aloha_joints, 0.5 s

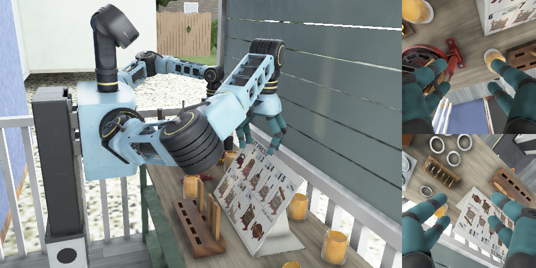R joints 134 71 -102 107 -67 114 91, 389 -333 434, 0 0 -100, -62 79 0, 57, tips 19 -37 131, 19 37 132, -19 36 131, -19 -36 131. L joints 119 50 -115 100 -73 85 -67, 483 233 288, 0 1 -100, -39 -92 -1, 57, tips 19 37 131, 19 -37 131, -19 -36 131, -19 36 131. Torso joints 756. Base. Camera -13 -1027 742, 31 89 -34, 94 -33 2
[2.078, 0.869, -2.012, 1.750, -1.274, 1.485, -1.171, 0.51, 0.019, 0.037, 0.131, 0.019, -0.037, 0.131, -0.019, -0.036, 0.131, -0.019, 0.036, 0.131, 2.342, 1.233, -1.779, 1.862, -1.165, 1.990, 1.593, 0.51, 0.019, -0.037, 0.131, 0.019, 0.037, 0.132, -0.019, 0.036, 0.131, -0.019, -0.036, 0.131, 0.756, 0.000, 0.000, 0.000]

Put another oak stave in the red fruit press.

[1.952, 0.567, -1.910, 1.908, -1.307, 1.350, -1.499, 0.51, 0.019, 0.037, 0.131, 0.019, -0.037, 0.131, -0.019, -0.036, 0.131, -0.019, 0.036, 0.131, 2.341, 1.237, -1.780, 1.866, -1.166, 1.987, 1.593, 0.51, 0.019, -0.036, 0.131, 0.019, 0.037, 0.131, -0.019, 0.036, 0.131, -0.019, -0.037, 0.131, 0.757, 0.000, 0.000, 0.000]
